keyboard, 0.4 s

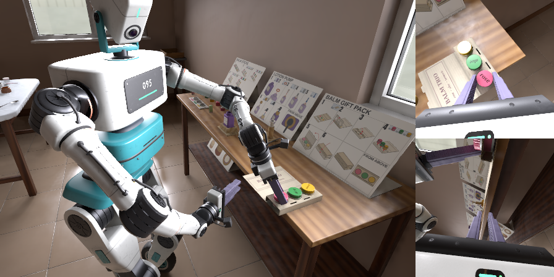R 117 628 808, 59 0 80, 0 100 1, 19. L 258 582 696, 48 88 -2, -3 0 -100, 47. Base. Camera 628, 0 46 89, 100 -1 0

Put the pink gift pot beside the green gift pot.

L> f1 w1 z13
